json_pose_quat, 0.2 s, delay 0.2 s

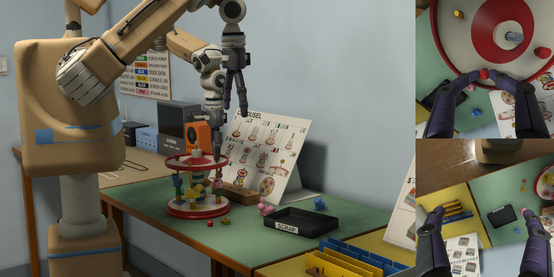R 389 -128 1160, 0 0 -100, 0 100 0, 126, tips 0 -74 146, 0 74 147. L 432 228 963, 0 1 -100, 14 99 1, 12, tips 0 14 145, 0 -15 146. Base. Camera -28 -1507 1356, 24 95 -18, 97 -25 -3
{"right": {"position": [0.389, -0.128, 1.160], "rotation": [0.001, 0.000, -1.000, 0.001], "gripper": 0.126, "thumb": [0.000, -0.074, 0.146], "index": [0.000, 0.074, 0.147]}, "left": {"position": [0.432, 0.228, 0.963], "rotation": [0.001, 0.068, 0.998, 0.003], "gripper": 0.012, "thumb": [0.000, 0.014, 0.145], "index": [0.000, -0.015, 0.146]}, "base": [0.000, 0.000, 0.000]}

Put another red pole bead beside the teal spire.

{"right": {"rotation": [0.000, 0.000, -1.000, 0.001]}, "left": {"position": [0.433, 0.229, 0.968], "rotation": [0.000, 0.069, 0.998, 0.001], "gripper": 0.000, "thumb": [0.000, 0.003, 0.141], "index": [0.000, -0.001, 0.140]}}
